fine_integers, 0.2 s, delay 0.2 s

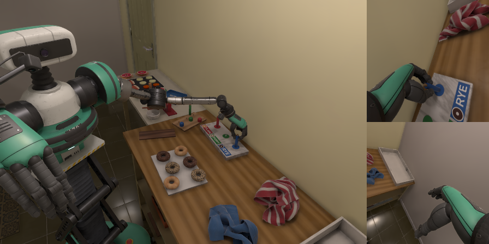R 447 -262 537, 0 0 -100, 100 0 0, 96, tips 15 -12 123, 21 106 124, 4 106 125, -13 107 122, -28 104 102. L 511 627 90, -1 2 -100, -97 -23 0, 8, tips 15 -35 124, 24 -58 125, 6 -58 124, -10 -41 59, -21 -40 53. Base. Camera 785 -367 841, -44 71 -55, 85 53 0
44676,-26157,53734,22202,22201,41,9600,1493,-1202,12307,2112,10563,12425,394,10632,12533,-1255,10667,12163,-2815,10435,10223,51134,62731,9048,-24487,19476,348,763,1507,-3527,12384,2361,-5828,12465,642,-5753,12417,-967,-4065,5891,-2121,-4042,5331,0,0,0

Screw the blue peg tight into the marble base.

44755,-26226,53715,22205,22202,36,9600,1492,-1200,12307,2112,10562,12425,393,10631,12533,-1256,10666,12164,-2816,10434,10224,51169,62629,9012,-20537,23645,254,0,1775,-5344,11688,2203,-5063,12212,613,-5001,12066,-1064,-4217,5603,-2121,-4142,5131,1,0,-2
